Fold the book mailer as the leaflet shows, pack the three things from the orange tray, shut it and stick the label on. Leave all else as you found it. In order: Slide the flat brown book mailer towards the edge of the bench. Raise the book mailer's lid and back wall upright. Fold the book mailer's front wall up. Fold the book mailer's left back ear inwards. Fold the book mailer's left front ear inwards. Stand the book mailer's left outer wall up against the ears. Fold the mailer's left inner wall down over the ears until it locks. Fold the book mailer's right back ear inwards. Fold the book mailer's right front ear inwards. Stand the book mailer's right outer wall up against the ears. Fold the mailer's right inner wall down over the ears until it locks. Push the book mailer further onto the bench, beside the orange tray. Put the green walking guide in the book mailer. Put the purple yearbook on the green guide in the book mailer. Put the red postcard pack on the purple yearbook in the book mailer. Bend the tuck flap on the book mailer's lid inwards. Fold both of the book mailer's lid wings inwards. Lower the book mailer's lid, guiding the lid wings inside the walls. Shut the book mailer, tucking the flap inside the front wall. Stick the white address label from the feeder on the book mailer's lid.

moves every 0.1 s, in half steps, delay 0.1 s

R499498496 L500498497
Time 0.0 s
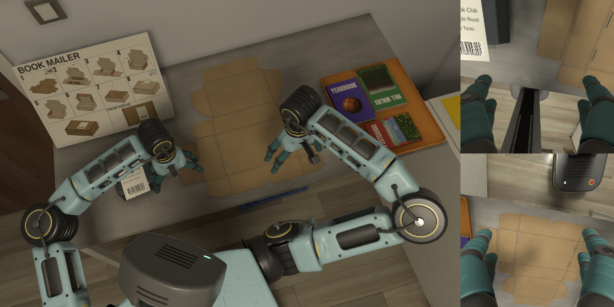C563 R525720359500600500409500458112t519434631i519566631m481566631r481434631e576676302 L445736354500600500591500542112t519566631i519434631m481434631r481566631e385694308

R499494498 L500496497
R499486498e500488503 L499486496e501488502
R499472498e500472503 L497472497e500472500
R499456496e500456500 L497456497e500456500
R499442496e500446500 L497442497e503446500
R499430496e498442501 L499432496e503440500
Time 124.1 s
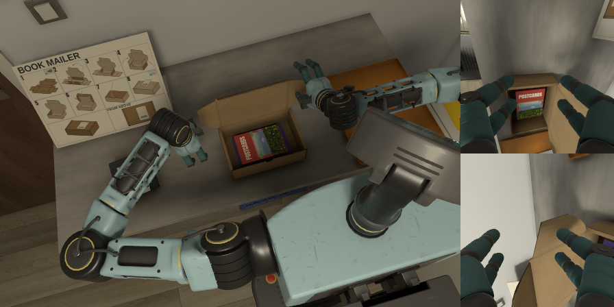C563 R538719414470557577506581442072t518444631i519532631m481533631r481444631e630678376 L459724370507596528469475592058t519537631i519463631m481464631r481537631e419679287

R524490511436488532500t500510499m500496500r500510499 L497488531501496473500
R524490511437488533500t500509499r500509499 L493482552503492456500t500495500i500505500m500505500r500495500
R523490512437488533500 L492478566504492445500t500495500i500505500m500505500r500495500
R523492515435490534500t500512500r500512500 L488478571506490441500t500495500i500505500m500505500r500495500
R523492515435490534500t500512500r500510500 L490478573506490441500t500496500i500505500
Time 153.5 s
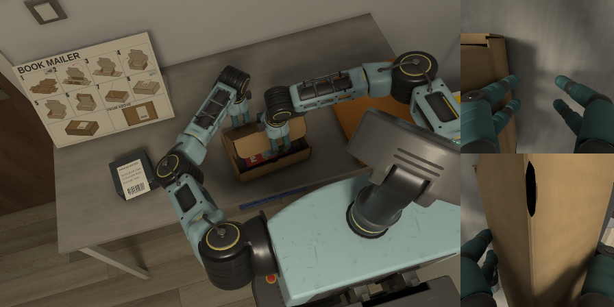C563 R514747387495599512534513407092t519438629i519546632m481546632r481438629e591678382 L486756413495599513467487593044t518530631i519470631m481470631r481531631e455700337

R509530480474500490500t500524503i500484499m500484499r500533503
R511528473474500490500t500514502i500501500m500501500r500521502 L494494502m500497500
R514528470476500489500t500506502i500514501m500513501r500510502 L480482511i500501500m500500499
R515528467476500489500t500504501i500505500m500505500r500506501 L462464513503500500500t500489500i500512500m500512500r500488500
R513522471480500491500t500501500i500492499m500492499r500502500 L447446507507500502500m500512500
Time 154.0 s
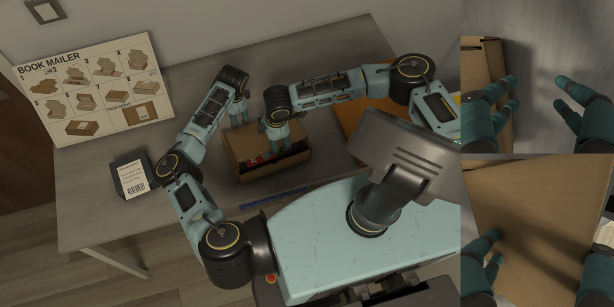C563 R515750384498600505534505406079t519444630i519539633m481539633r481444631e591679381 L485755414495599513467487593045t518530631i519469631m481468631r481530631e455699337

R513522471481500492500t500501500i500490499m500491499r500502501 L436434500511500504500t500495500i500507500m500511500r500495500
R511522476482500494500t500502501i500494499m500495499r500502502 L431426494512500506500t500497500i500505500r500496500
R509522482t500499503i500509499m500509499r500500503 L430424493512500506500t500494498i500509497m500509497r500491497
Rt500499504i500535497m500535497r500501504 L428424491512500506500t500499500i500502500m500502500r500498500e449466472
Rt500502505i500538495m500538495r500504505 L441436494511500504500t500493498i500511496m500512496r500489496
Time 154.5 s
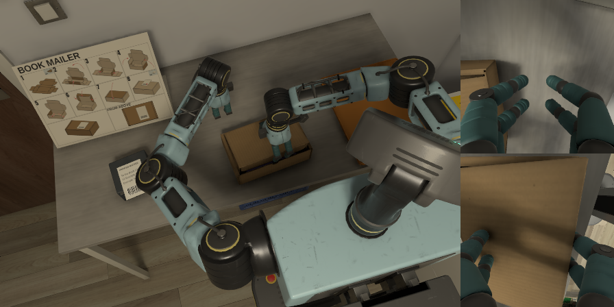C563 R516752380500600500534500406095t519431628i519542632m481542632r481430628e591681381 L472742414493598520467479592019t518518630i519483630m481483630r481517630e447695334

Ri500527495m500528495r500505505 L462460495t500502501i500498501m500498501r500502501
Rt499504503i500506499m500506499r500506504 Lt500502501r500503501
R505506496i500495502m500495502 Lm500494502
Rr500506502
Rt500504501i500495501m500495501
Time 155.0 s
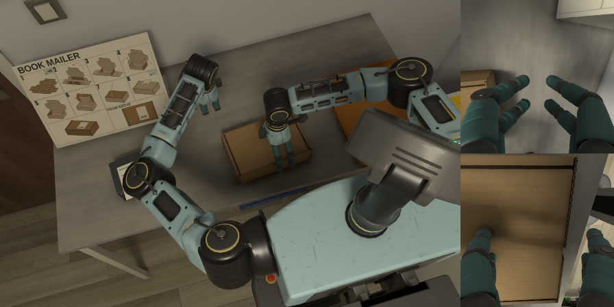C563 R516752380501600497534497406112t518433632i519569630m481569630r481432632e591682381 L465736414492597524468475591021t518519631i519482631m481482631r481518631e441691330

Rt500504500
R503502495i500499500m500499500r500506501e494494499 L502496499
R503490495e494484499 L502484499e503486503
R503472495496500498500r500506501e494468499 L502468499e503470503
R503452495e497456500 L503448497e503454503
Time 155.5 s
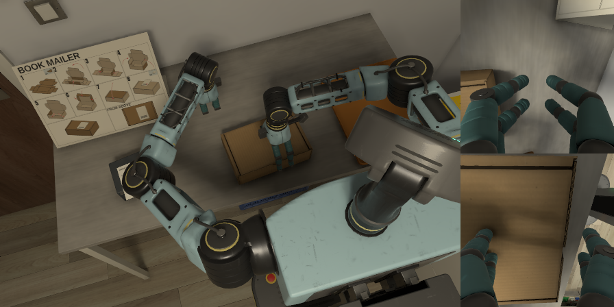C563 R516752380501600496534496406112t518435632i519566631m481566631r481436632e591681381 L465734414492597524467475591021t518519631i519482631m481481631r481519631e441691330

R503436497t500499499r500499499e497444500 L502436496e503444503
R503430497t500498499r500496499e498440501 L502430496e503438503
R503436497e497442500 L503436497e503440503
R502440499e497444500 L502440499e504442505
R502444499t500499500e497446500 L502444499e504444505
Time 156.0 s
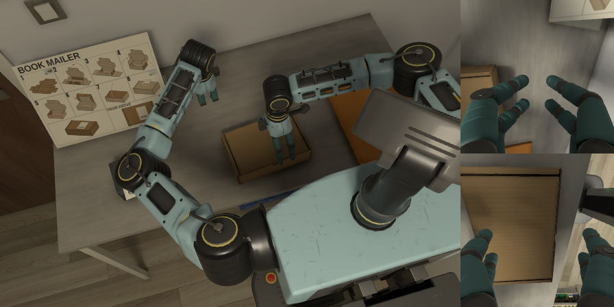C563 R517740380502600495534495406112t518435631i519566631m481566631r481435631e591670381 L465722414492597524468475591021t518519631i519482631m481481631r481519631e441680330

R502446499e497446500 L502444499e503444503
R503446497e497446500 L503446497e503446503
R503454497e497450500 L503454497e504450502
R503468497e496462498 L503468497e504460502
hold
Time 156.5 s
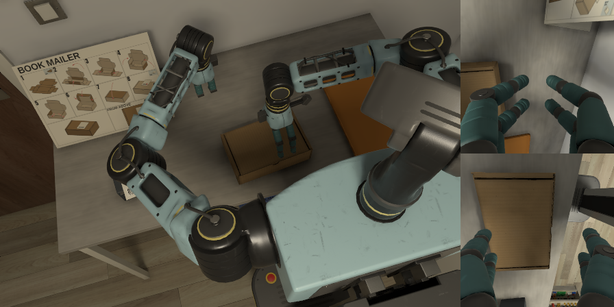C563 R517729380502600495534495406112t518434631i519566631m481566631r481434631e591659381 L465712414492597524467475591021t518519631i519482631m481481631r481519631e441669330

hold
hold
hold
hold
R511500514507500502500t500502500i500498500m500497500r500502500 L497500487511496501500
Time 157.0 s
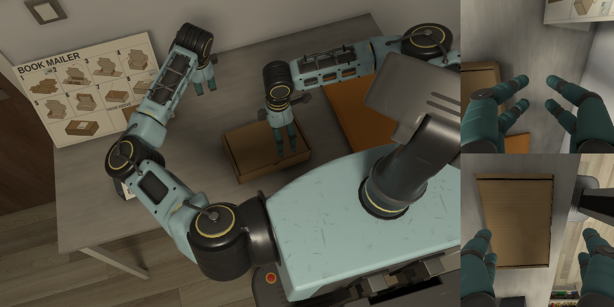C563 R517728380502600495534495406112t518434631i519566631m481566631r481434631e590657381 L465711414492597524467475591021t518519631i519482631m481481631r481519631e441666330

R521502529511500504500t500512500i500488500m500488500r500512500 L492502478521494501500
R530504540515500506500t500512500i500488500m500488500 L489504470528494500500
R533506548518500506500t500511500i500489500m500489500r500510500 L485506466533494499500
R542510561523500510500t500511500i500489500m500489500r500510500 L480508457542492497500
R552512576529500510500t500511500i500489500m500489500r500510500 L477512449552488497500
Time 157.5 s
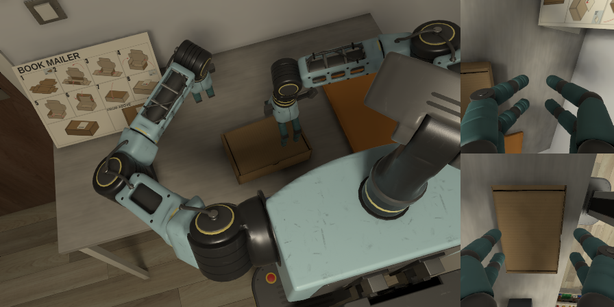C563 R521729387499600503534503406089t518448631i519553631m481553631r481446632e595656382 L463712410490592539464461585021t518519631i519482631m481481631r481519631e435668322

R559514589533500512500t500511500i500489500m500489500r500510500 L474514439559486496500
R558512587533500512500t500511500i500489500m500489500r500510500 L473514432562484496500
R544508564526500510500t500511500i500489500m500489500r500510500 L470516424563482495500
Rt500511500i500489500m500489500r500510500 L466520417562480494500
Rt500512500i500489500m500488500r500511500 L461524408562480494500
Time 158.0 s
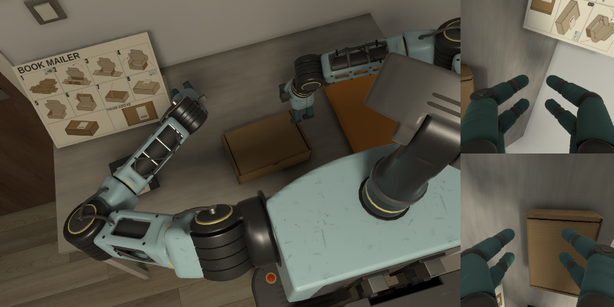C563 R531732403492597523533524409055t518465631i519537632m481537631r481461632e607655382 L456714399486570570454432558022t518519631i519481631m481481631r481519631e425669298

Rt500512500i500488500m500488500r500511500 L457528399560480495500
Rt500511499i500487499m500487499r500512499 L451532388561482499500
Rt500506499i500492499m500494499r500513499 L447536378559484503500
Rt500504500i500494500m500494500r500506500 L444542368552490510500
Ri500496500m500496500r500506500 L438544360541494516500
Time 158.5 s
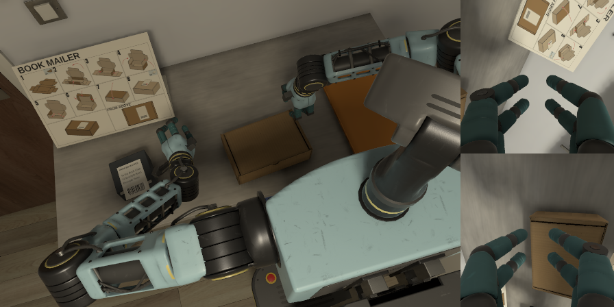C563 R531732404491597525533526409025t518480631i519522631m481522631r481478631e608655382 L445720378475537590448417519022t518519631i519481631m481481631r481519631e421661276

Rt500503500i500495499m500495499r500505499 L435546357519502523500
Rt500511496i500483494m500484494r500517494 L431546358496506527500
Rt500499500i500499500m500499500r500501500 L433544366474506529500
Rt500497501 L436540380460506527500
L443534394449506523500
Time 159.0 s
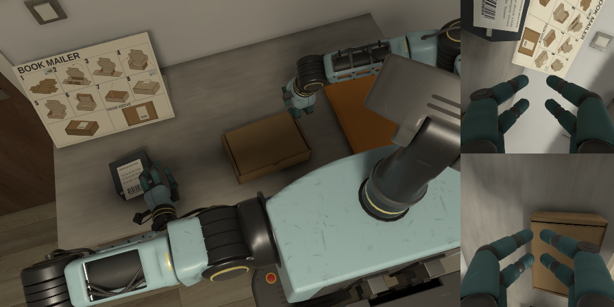C563 R531732404491597525533526409011t518486630i519513629m481513629r481487629e608655382 L432729351473529592461409517022t518519631i519481631m481481631r481519631e420650270

L447530406443506518500
Rt500499500 L451528414439504516500
L456526420439504514500
L469518443455504511500
L482510465472502507500
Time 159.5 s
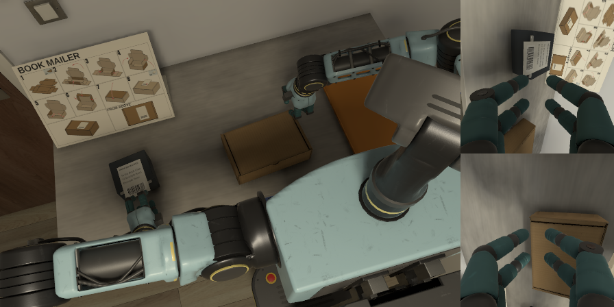C563 R531732404491597525533526409019t518482631i519517631m481517631r481482631e608655382 L422736333472559576473419553022t518519631i519481631m481481631r481519631e421633272

hold
hold
hold
L502498499
hold
hold
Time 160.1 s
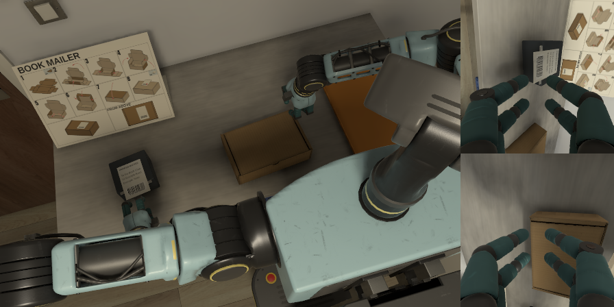C563 R531732404491597525533526409019t518482631i519518631m481517631r481482631e608655382 L420737330471564571475423559022t518519631i519481631m481481631r481519631e421629272

R504500499
L501498502
hold
hold
R503498497
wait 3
L497516505515500506500
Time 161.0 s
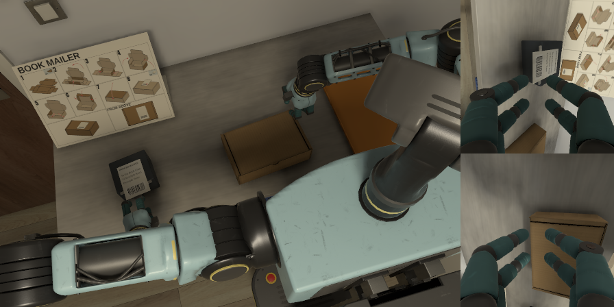C563 R531732404491597525533526409019t518482631i519518631m481517631r481482631e609655382 L420737331470564571475423559022t518519631i519481631m481481631r481519631e421629272

L491536515527500511500
L488552520538500515500
L488556523541500518500
L488558523542500517500
L489556524542500517500
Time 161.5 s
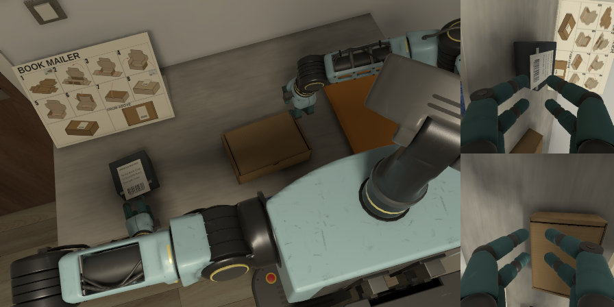C563 R531732404491597525533526409019t518482631i519518631m481517631r481482631e609655382 L418744334467549581481413545022t518519631i519481631m481481631r481519631e420645270

L490550532539500517500
L487542539533500515500
L487528541524500511500
L486516540
L486508537
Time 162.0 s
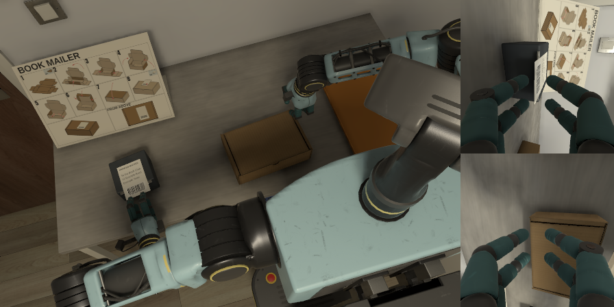C563 R531732404491597525533526409019t518482631i519518631m481517631r481482631e609655382 L414753341464523590491403522022t518519631i519481631m481481631r481519631e425668268

L486502534
L492500525
hold
hold
Lt500495500i500505500m500505500r500496500
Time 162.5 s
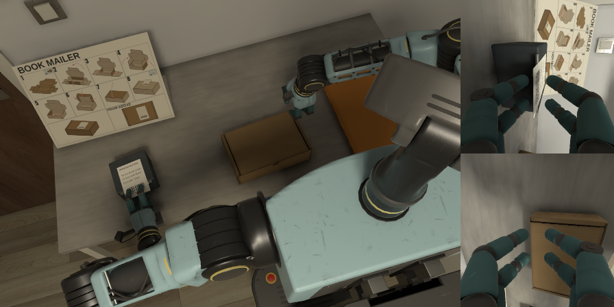C563 R531732404491597525533526409019t518482631i519518631m481517631r481482631e609655382 L412754347463521591492402519022t518519631i519481631m481481631r481519631e426672270

hold
Lt500495500i500505500m500505500r500496500
Lt500495500i500505500m500505500r500496500
Lt500495500i500505500m500505500r500496500
Lt500495500i500505500m500505500r500496500
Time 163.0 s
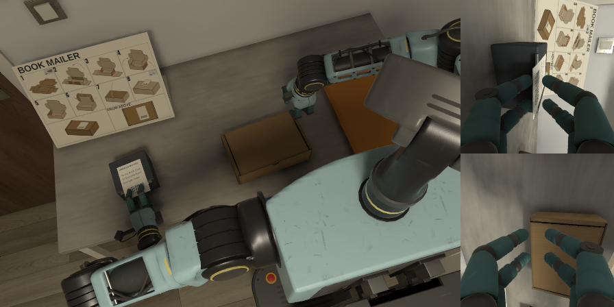C563 R531732404491597525533526409019t518482631i519518631m481517631r481482631e609655382 L412754348463521591492402519010t518513631i519487631m481487631r481515631e426672270

Lt500495500i500505500m500505500r500496500
Lt500495500i500505500m500505500r500496500
Lt500496500i500505500m500505500r500496500
Lt500499500r500496500
L502498499i500501499m500501499r500498500
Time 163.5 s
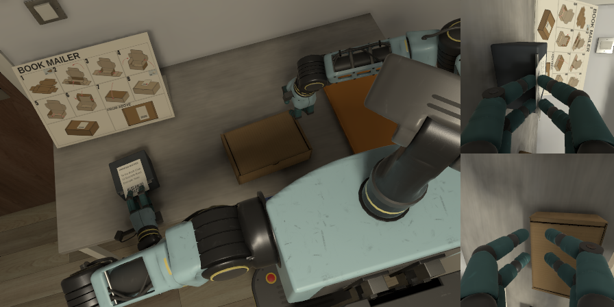C563 R531732404491597525533526409019t518482631i519518631m481517631r481482631e609655382 L412754347463521591492402519000t518507632i519492632m481493631r481509631e426672270

Lt500486493i500518490m500518490r500483491
Lt500475485i500533476m500533476r500468478
Lt500468476i500542462m500542462r500460464
Lt500469477i500541463m500541463r500461466
Lt500470478i500540464
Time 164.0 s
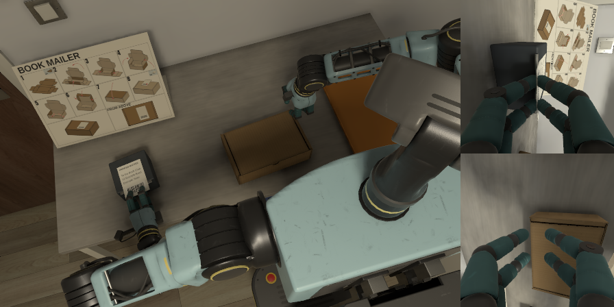C563 R531732404491597525533526409019t518482631i519518631m481517631r481482631e609655382 L412754348463521591492402519000t518505631i519495630m481496631r481506630e426672270

L502496496r500462467
L505488493
L507478489
L510462481
L511448476
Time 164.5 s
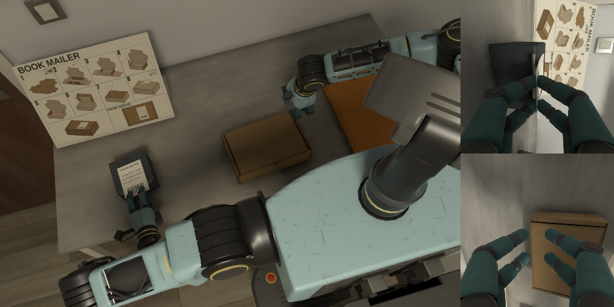C563 R531732404491597525533526409019t518482631i519518631m481517631r481482631e609655382 L412752347463521591492402519000t518504630i519495631m481496630r481505630e426670270

L513440471
L514438473
L511452478
hold
L503486495
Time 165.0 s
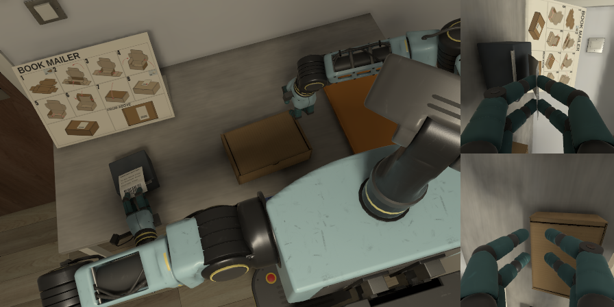C563 R531732404491597525533526409019t518482631i519518631m481517631r481482631e609655382 L414742342463521590492402520000t518504630i519495631m481496630r481505630e422659269

hold
hold
L502498499501500502500
L506496501
L523490512500502500500
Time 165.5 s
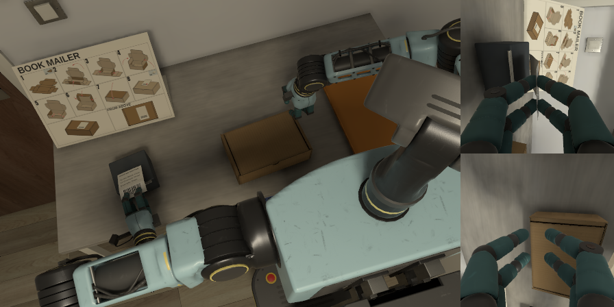C563 R531732404491597525533526409019t518482631i519518631m481517631r481482631e609655382 L414741342463521591492402519000t518504630i519495631m481496630r481505630e422658269

L543482524499504498500
L558476533497504500500
L568474540496506498500
L590476548496506498500
L615478559496506498500
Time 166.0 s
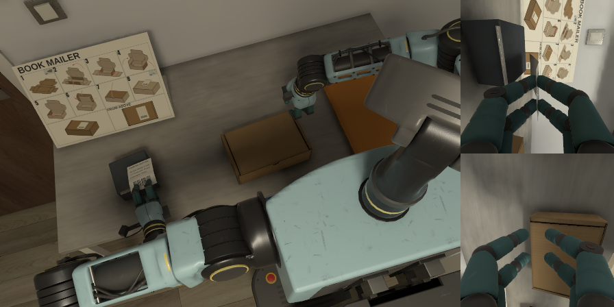C563 R531732404491597525533526409019t518482631i519518631m481517631r481482631e609655382 L423738347465522591492403521000t518504630i519495631m481496630r481505630e422657269

L633484565
L644490569
L648496568e536604522
L649498570t500471479i500541463
L651500568499502498500
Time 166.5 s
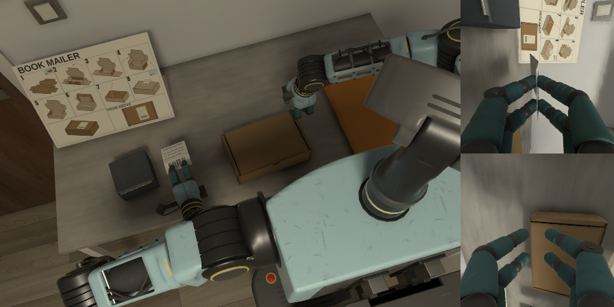C563 R531732404491597525533526409019t518482631i519518631m481517631r481482631e609655382 L449736360466524591492403522000t518504630i519495631m481496630r481505630e425670270

L651500568
L651500568
L649500567
L648500565
L644500561497502500500
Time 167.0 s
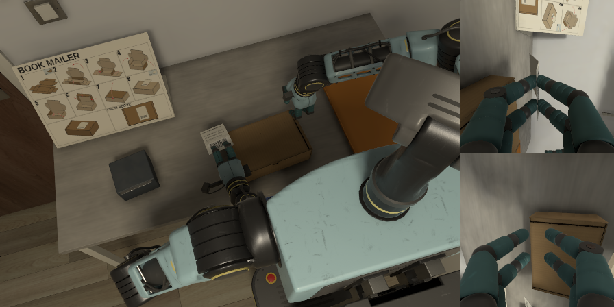C563 R531732404491597525533526409019t518482631i519518631m481517631r481482631e609655382 L479736374467525591491403523000t518504630i519495631m481496630r481505630e440693278

L634506541
R497500500 L622512520
R469510510 L611516503
R438522519 L603518496e577530528
R417532521500502500500 L591520495
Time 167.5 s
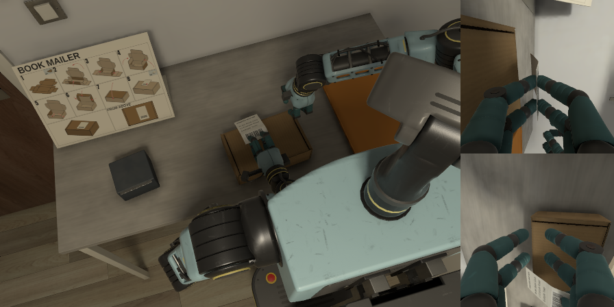C563 R529733405491597525533526409019t518482631i519518631m481517631r481482631e607655382 L504738380467525591492403524000t518504630i519495631m481496630r481505630e460707287

R411536518 L579524495496500498500
R423538503 L555530494493500498500
R437538486 L535536492488500494500
R447538473 L519534492481502492500
R455538470 L509528492477502490500
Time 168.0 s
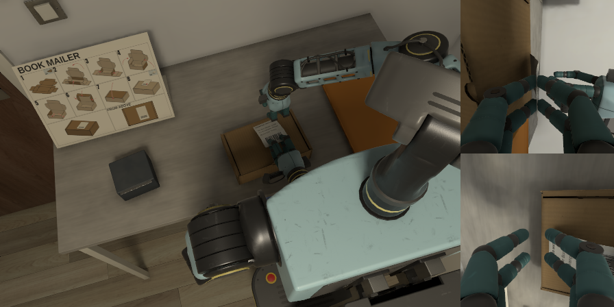C563 R514740407492597524532525409019t518482631i519518631m481518631r481482631e591661380 L517744380467530590490405528000t518504630i519495631m481496630r481505630e472710291

R467538475 L503516495480502491500
R480538485
R492536493 L500502497
R500532497 L502502499497500500500
R503526497e491508495 L502500499
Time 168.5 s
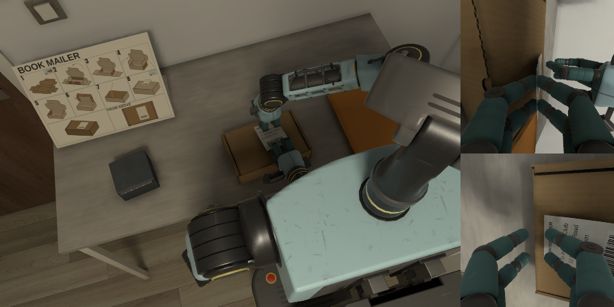C563 R509748404492597524532526409019t518482631i519518631m481518631r481482631e583666377 L518747379470540586486408538000t518504630i519495631m481496630r481505630e472711290

R503522497
R500514497
hold
Lt500472480m500541462
Ri500502501m500501501
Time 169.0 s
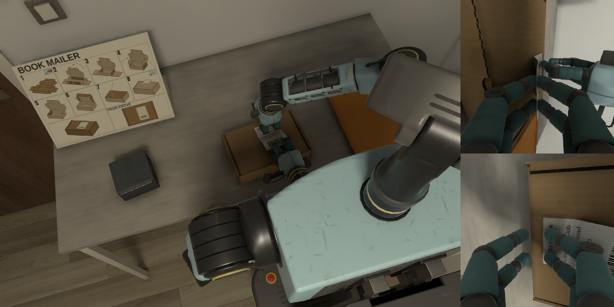C563 R509751404492597525532526409018t518482631i519516630m481517630r481482631e582667376 L518748379469540586486409538000t518505630i519495630m481496630r481505630e472711290

Rm500502501
Ri500503501
hold
R500506500
R500508500i500504502m500503501 Lt500478486i500533475m500534474r500469477
Lt500492496i500513493m500513493r500488494
Ri500504502 Lt500501500i500499500m500499500r500501500
Lt500503500i500497500m500497500r500503500
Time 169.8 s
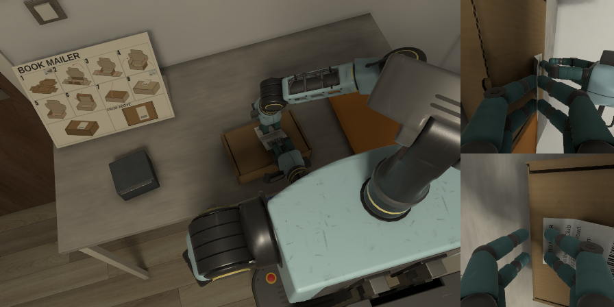C563 R509751404492597524532526409018t518482631i519517631m481517630r481482631e582667376 L518748379469540586486409538000t518506631i519494631m481495631r481506630e472711290

Ri500505502m500504502 Lt500504500i500495500m500495500r500505500
Lt500514499i500486499m500485499r500515500
Lt500513500i500487500m500484499r500511501
Ri500506502m500505502 Lt500508500i500491500m500485499
Li500497500m500490499
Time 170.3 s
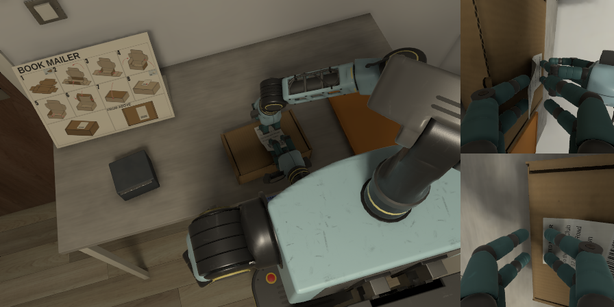C563 R509751404492597524532526409018t518482631i519517631m481517631r481482631e582667376 L518747379469540586486409538022t518519630i519481631m481480631r481518631e472711290

hold
Ri500507502m500505502 L500500497500502500500m500497500r500501500
Rm500506502 L499500496500514500500m500499500
L499500493500526500500m500500501
Ri500507502 L498500491500536500500m500501501
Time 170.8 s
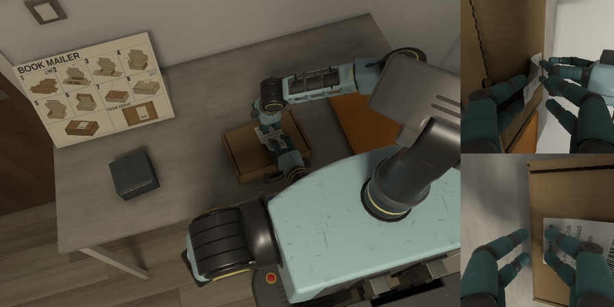C563 R509751404491597524532526409019t518482631i519517631m481517631r481482631e582667376 L518747379472540587488408538024t518520631i519480631m481475630r481520631e471710290

L498500488500540500500m500502501
Ri500507502m500506502 L500500484500532500500m500502500
L505498483m500503500
L506498482497510500500m500503499
Ri500506502 L506498485
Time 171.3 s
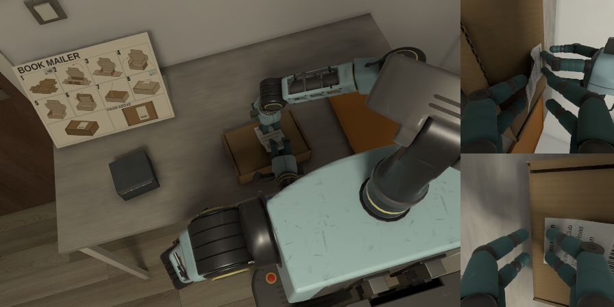C563 R509751404492597524532526409020t518482631i519518631m481518631r481482631e582667376 L518747377490540591496409540024t518520631i519480631m481478631r481520631e461707288

L507498484494500499500
L509498480492500499500m500501500
L506496482492500499500m500501500
L504498489
hold
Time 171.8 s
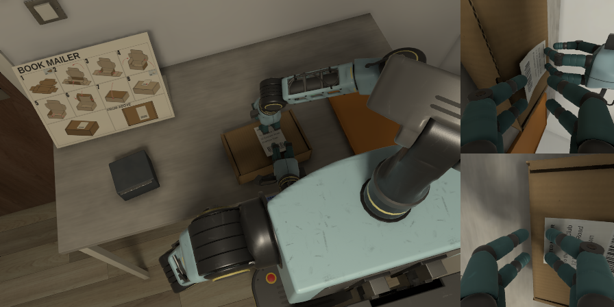C563 R509751404492597524532526409020t518482631i519518631m481518631r481482631e582667376 L519747374491544589496410544024t518520631i519480631m481479631r481520631e460707287

Rm500506502
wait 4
L499502498
Ri500506502
hold
L500500500
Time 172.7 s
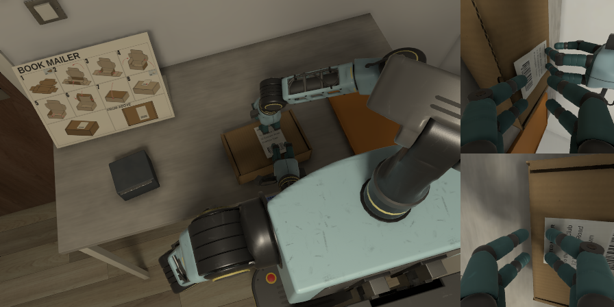C563 R509751404492597524532526409020t518482631i519518631m481518631r481482631e582667376 L519747373491545589496411545024t518520631i519480631m481480631r481520631e460707286

Ri500505502
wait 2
L477492488489508499500
R502506499 L454484475476518499500
Rm500507502 L437482476469524500500
L432482486464528501500
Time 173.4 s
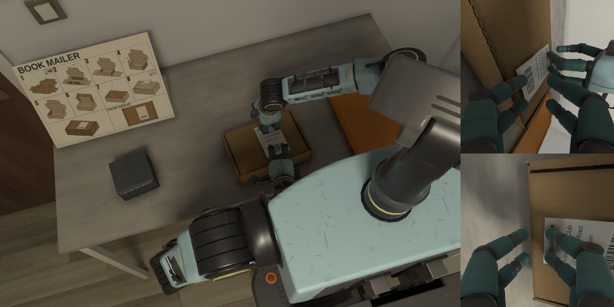C563 R509751404491597524532526409020t518482631i519518631m481518631r481482631e582667376 L515746371496552586498414552024t518520631i519480631m481480631r481520631e455705286

Ri500505502 L432484501464530503500
L432486511464532503500
L431488517464532503500
L432490521464532503500
L441496522464532506500
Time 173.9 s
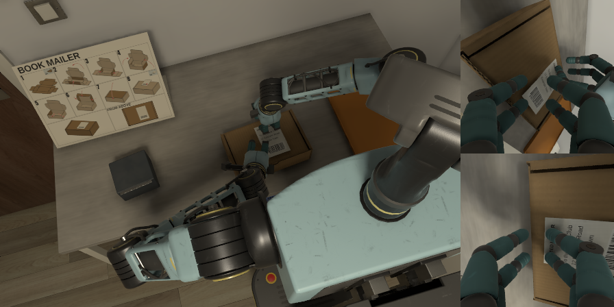C563 R509751404492597524532526409020t518482631i519518631m481518631r481482631e582667376 L502745372511571570512429570024t518520631i519480631m481480631r481520631e437691288

L454506522465532508500
L466516522466530509500
Rm500506501 L478522520468530508500
L487526516475522507500
R503506497 L493526508484514505500
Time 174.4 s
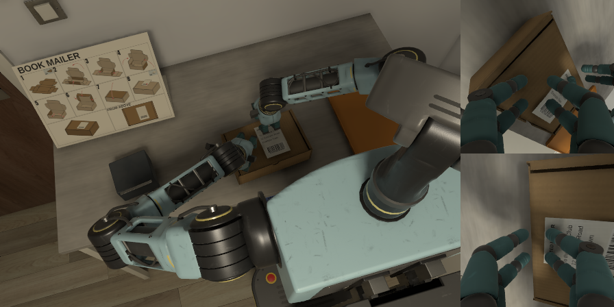C563 R509751404492597524532526409020t518482631i519518631m481518631r481482631e582667376 L494748376519585549532448579024t518520631i519480631m481480631r481520631e431681296

R507506487i500504501 L498520504
R513504474
R518504459
R524504450
R529504443
